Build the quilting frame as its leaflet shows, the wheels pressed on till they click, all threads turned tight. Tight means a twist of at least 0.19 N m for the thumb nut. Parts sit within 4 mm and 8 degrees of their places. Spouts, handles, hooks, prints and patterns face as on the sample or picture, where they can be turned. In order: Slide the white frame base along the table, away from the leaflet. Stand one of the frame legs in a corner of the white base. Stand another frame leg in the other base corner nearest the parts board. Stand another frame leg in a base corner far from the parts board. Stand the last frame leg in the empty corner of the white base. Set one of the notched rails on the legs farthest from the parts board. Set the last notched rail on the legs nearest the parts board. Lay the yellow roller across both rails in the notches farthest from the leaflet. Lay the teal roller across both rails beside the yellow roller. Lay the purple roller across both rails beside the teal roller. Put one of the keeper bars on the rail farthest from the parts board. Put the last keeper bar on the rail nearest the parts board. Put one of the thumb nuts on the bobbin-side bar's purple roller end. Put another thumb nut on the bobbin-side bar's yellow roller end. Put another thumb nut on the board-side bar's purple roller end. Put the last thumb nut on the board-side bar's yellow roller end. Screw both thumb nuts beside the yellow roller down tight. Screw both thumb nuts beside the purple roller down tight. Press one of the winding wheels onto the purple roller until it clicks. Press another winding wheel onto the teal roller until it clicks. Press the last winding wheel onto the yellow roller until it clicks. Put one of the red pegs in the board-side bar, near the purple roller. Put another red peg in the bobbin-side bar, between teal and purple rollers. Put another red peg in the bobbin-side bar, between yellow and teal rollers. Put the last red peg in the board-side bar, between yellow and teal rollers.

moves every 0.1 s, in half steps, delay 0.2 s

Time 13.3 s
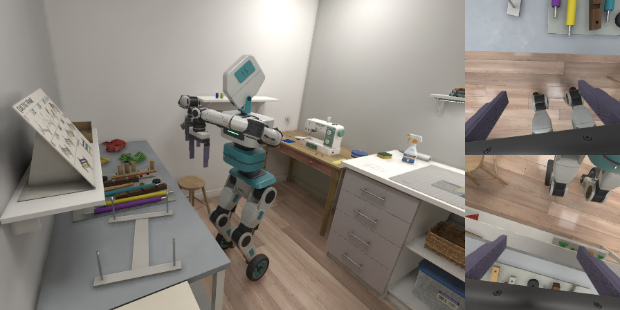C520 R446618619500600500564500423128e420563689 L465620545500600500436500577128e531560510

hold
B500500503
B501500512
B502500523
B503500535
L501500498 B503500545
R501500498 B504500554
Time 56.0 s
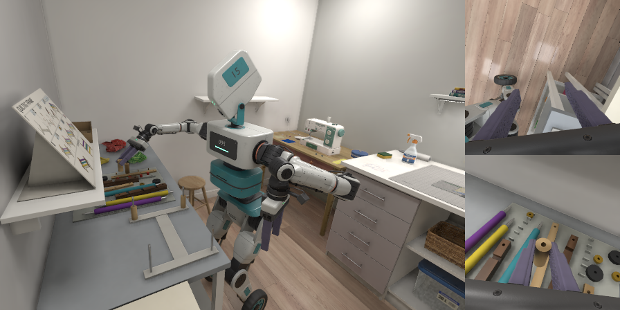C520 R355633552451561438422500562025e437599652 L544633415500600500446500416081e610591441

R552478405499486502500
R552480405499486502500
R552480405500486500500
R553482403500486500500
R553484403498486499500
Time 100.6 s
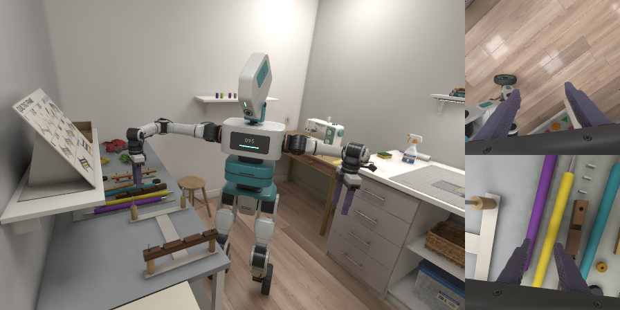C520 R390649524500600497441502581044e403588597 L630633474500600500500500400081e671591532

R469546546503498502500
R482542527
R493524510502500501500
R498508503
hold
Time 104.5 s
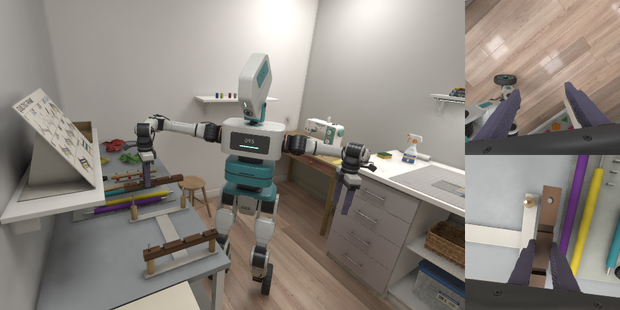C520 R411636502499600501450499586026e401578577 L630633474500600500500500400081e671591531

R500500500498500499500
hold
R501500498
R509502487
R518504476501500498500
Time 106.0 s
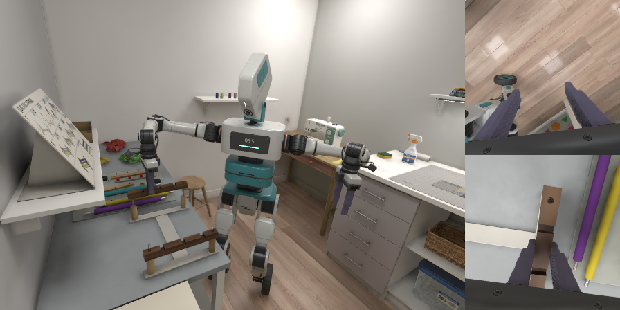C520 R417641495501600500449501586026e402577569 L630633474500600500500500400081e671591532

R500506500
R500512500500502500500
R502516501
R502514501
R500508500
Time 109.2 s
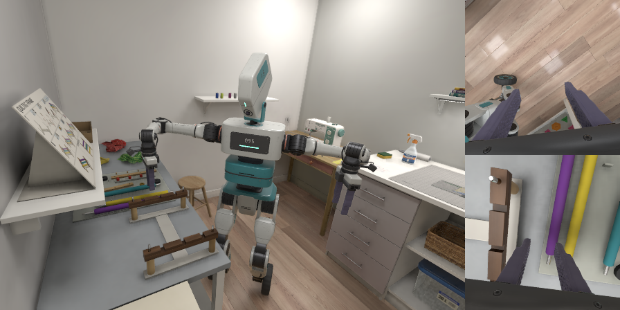C520 R409648519501600499450501586044e402587594 L630633474500600500500500400081e671591532

R483552547e518520546
R490542529502500501500e511514527
R497524512e505508511
hold
hold
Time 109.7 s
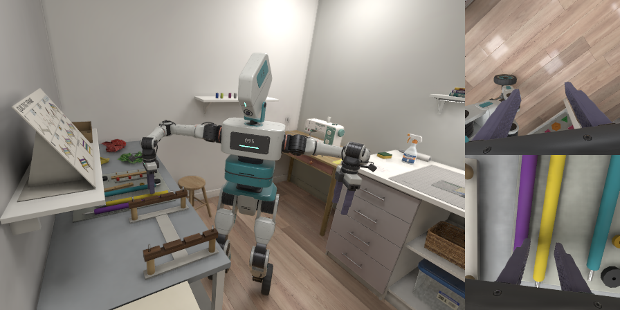C520 R404662534501600500451501587044e407593609 L630633474500600500500500400081e671591532

hold
R498520499
R498538499
R498538499
R500526500
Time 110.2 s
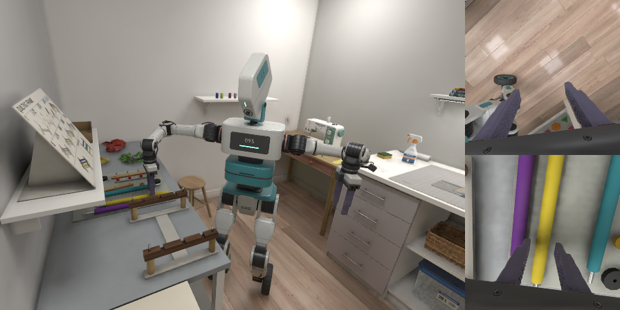C520 R404665534500600500451500587044e407593609 L630633474500600500500500400081e671591532

R500514500
R500504500
hold
hold
R500500500499500502472
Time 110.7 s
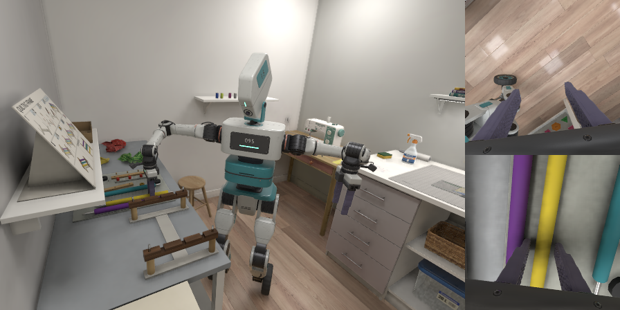C520 R404671534500600500451500587044e407593608 L630633474500600500500500400081e671591532

hold
hold
hold
hold
hold
hold
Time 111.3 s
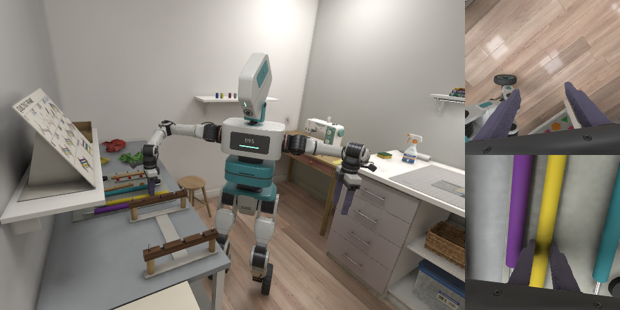C520 R404671534499600500451500587025e407593609 L630633474500600500500500400081e671591532

hold
R501472498501504498500
R503442495504508498500
R515420481507516497500
R528412469511526495500
R539416456512532493500
R546428449513532492500
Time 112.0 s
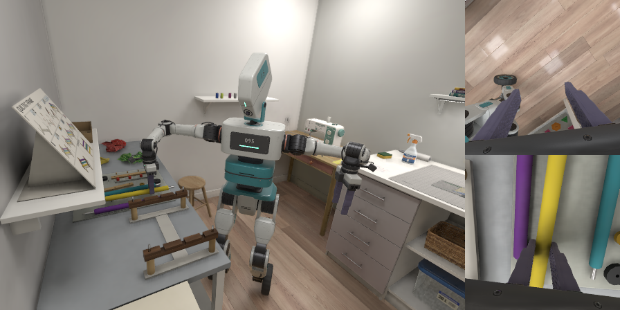C520 R405660533502600502457498590025e406592606 L630633474500600500500500400081e671591532

R549440446513532495500
R552448444513534495500
R555456443513534495500e499458420
R554464442512534496500
R554468442511534498500
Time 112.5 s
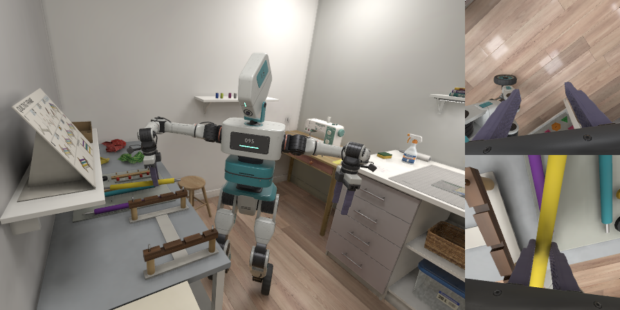C520 R418641519511598514487488598025e401583584 L630633474500600500500500400081e671591532

R557474444512534496500
R556478441512534496500
R555482440511534498500
R556486441511534498500
R556490441511532498500
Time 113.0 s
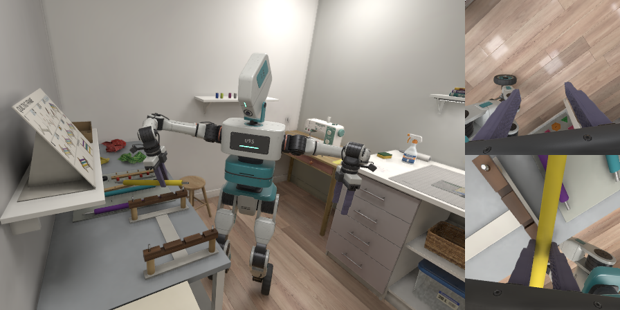C520 R433633503520596521518475595025e404573562 L630633474500600500500500400081e671591531

R557492440513532499500
R557494440513534499500
R559498438512534501500
R559502438512534501500e541490439
R558506435512534501500
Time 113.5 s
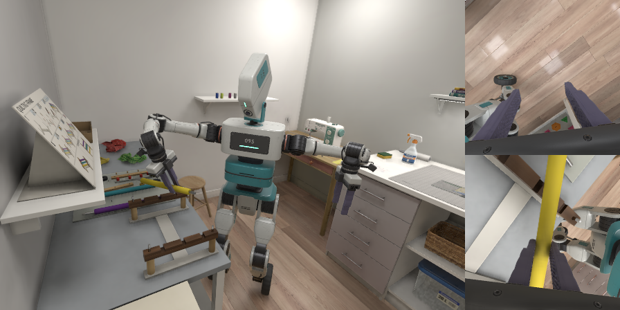C520 R449630486530592525546464581025e412570543 L630633474500600500500500400081e671591531

R558508435512534501500
R557514437512532501500
R551516438512530501500
R542518449509524501500
R530518462506516502500
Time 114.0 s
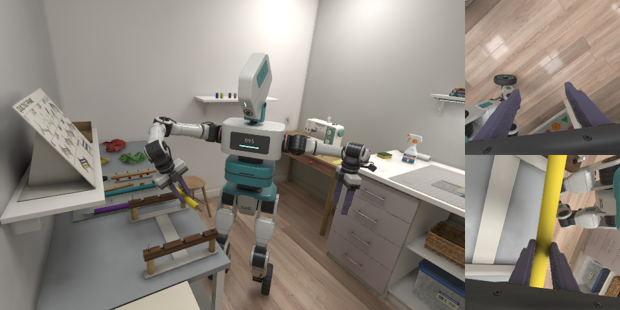C520 R465633468537589525569455557025e425570525 L630633474500600500500500400081e671591532

R513510480502508501500
R503502495
hold
hold
R501512498502500501500
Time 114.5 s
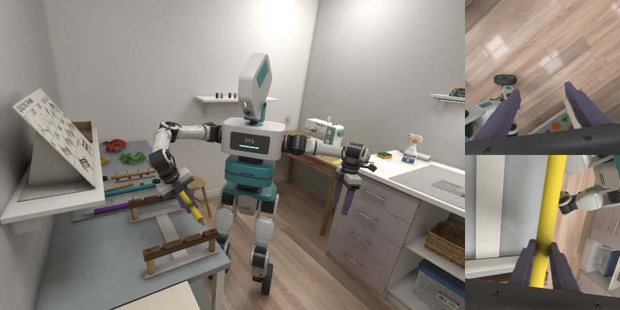C520 R472636460540588524576453545025e433573518 L630633474500600500500500400081e671591532

R502524497
R502528497
R501526498
R500526500
R500526500
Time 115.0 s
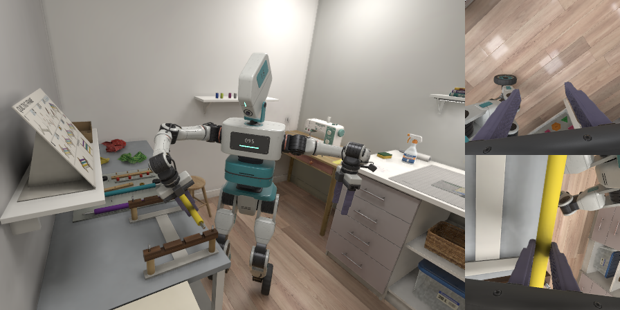C520 R472640459540588524576453545025e433575517 L630633474500600500500500400081e671591532

R500526500
R500528500
R499526502
R500520500
R500512500
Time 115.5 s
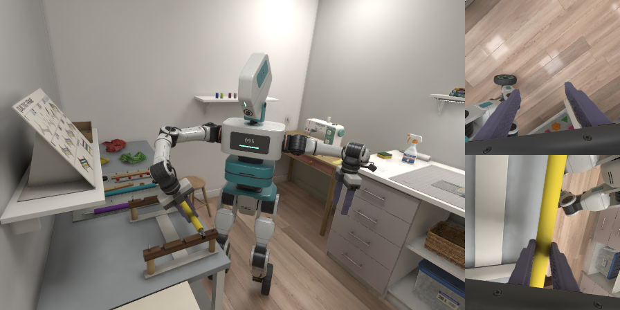C520 R472648459540588524576453545025e433579516 L630633474500600500500500400081e671591532

hold
hold
R500500500500500500519
hold
hold
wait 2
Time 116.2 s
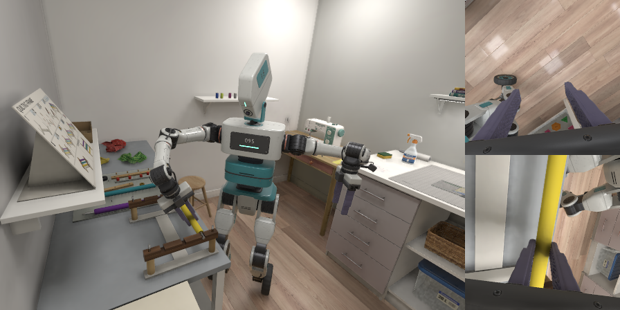C520 R472651459540588524576453545025e433580516 L630633474500600500500500400081e671591532

hold
hold
hold
hold
hold
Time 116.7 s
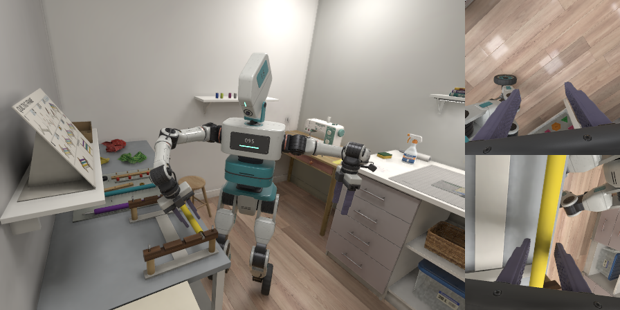C520 R472651459540588524576453545044e433580516 L630633474500600500500500400081e671591532

hold
R499472502
R496446507498496499500
R477438530496486499500
R455444556490476501500
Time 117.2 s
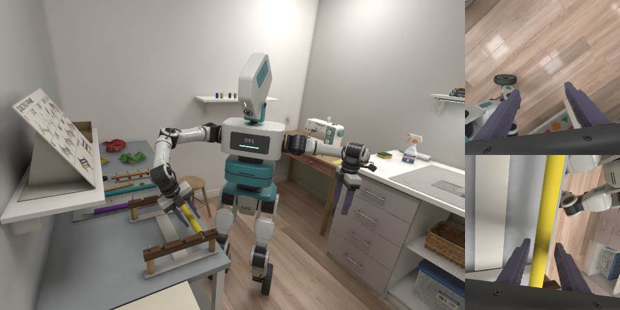C520 R472649459540588524576453545044e433579516 L630633474500600500500500400081e671591532

R439458570488472499500
R430472576490470501500
R425484575490468501500
R422490573490466501500
R420496572489464502500
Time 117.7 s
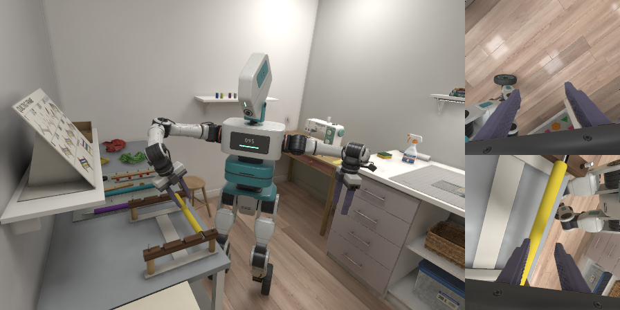C520 R459636474535591524565458564044e420571531 L630633474500600500500500400081e671591532

R420500569489464502500e462500571
R418506568491466503500e466506571
R418510565491466503500e471510572
R419512563491464503500
R419512563491464503500
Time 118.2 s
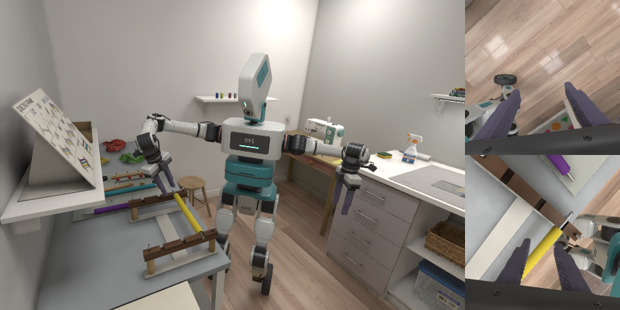C520 R438635494525594523541468586044e407572552 L630633474500600500500500400081e671591532

R420516562492466504500
R418518561492466504500
R416520559492464504500
R416524559491464503500
R416526559491466506500
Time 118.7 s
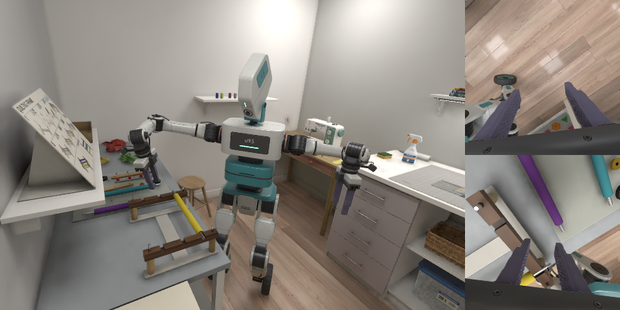C520 R415639511515597521511477597044e402577572 L630633474500600500500500400081e671591532

R416528559491466506500
R416530557491464506500
R414534556494466506500
R417536555494468506500
R418540553494468506500
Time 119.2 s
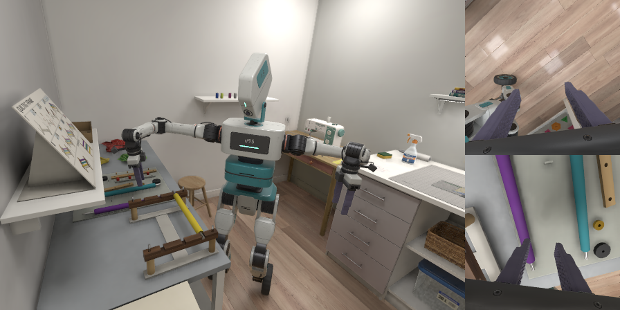C520 R392646527505599515479486597044e402586591 L630633474500600500500500400081e671591532

R423542550494472506500
R433544542494474506500e514520533
R450542531495480504500
R469536518496486502500
R486522510499492502500
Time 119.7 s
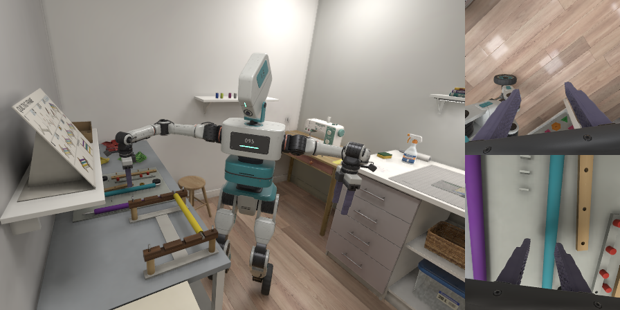C520 R371658542497599510453490588044e405591603 L630633474500600500500500400081e671591532

R496508502
hold
hold
hold
hold
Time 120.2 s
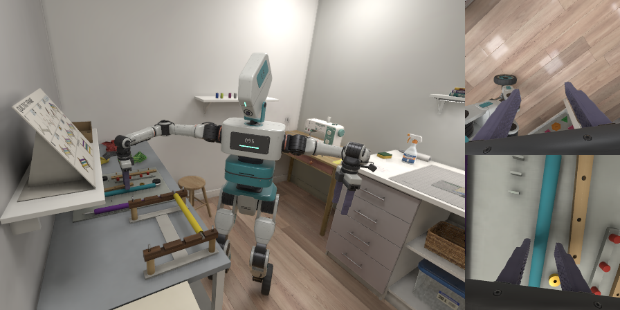C520 R366663544496600508447491585044e406592605 L630633474500600500500500400081e671591532

R501498498
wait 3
R501514498
R499530497499500502500
R499532502
R499526502
R500520500
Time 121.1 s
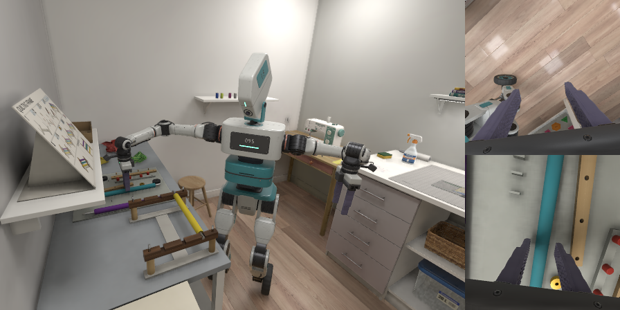C520 R367666544495600508447491585044e405592605 L630633474500600500500500400081e671591532

R500516500
R499510502
hold
hold
hold
